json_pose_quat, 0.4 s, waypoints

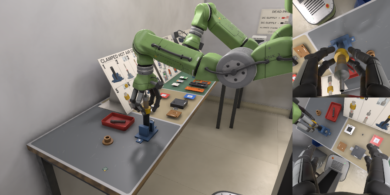R 431 -137 231, 32 33 -89, 35 -92 -21, 126, tips 18 -74 147, 18 74 147, -18 74 147, -18 -74 147. L 513 98 121, 0 0 -100, 55 83 0, 31, tips 19 24 147, 18 -23 147, -18 -23 146, -18 23 147. Base. Camera 262 742 492, 33 -85 -42, -94 -35 -3
{"right": {"position": [0.431, -0.137, 0.231], "rotation": [0.139, -0.960, -0.152, -0.191], "gripper": 0.126, "thumb": [0.018, -0.074, 0.147], "index": [0.018, 0.074, 0.147], "middle": [-0.018, 0.074, 0.147], "ring": [-0.018, -0.074, 0.147]}, "left": {"position": [0.513, 0.098, 0.121], "rotation": [0.002, 0.288, 0.958, 0.001], "gripper": 0.031, "thumb": [0.019, 0.024, 0.147], "index": [0.018, -0.023, 0.147], "middle": [-0.018, -0.023, 0.146], "ring": [-0.018, 0.023, 0.147]}, "base": [0.000, 0.000, 0.000]}

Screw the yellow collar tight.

{"left": {"rotation": [0.000, -0.138, 0.990, 0.002], "index": [0.018, -0.024, 0.147]}}
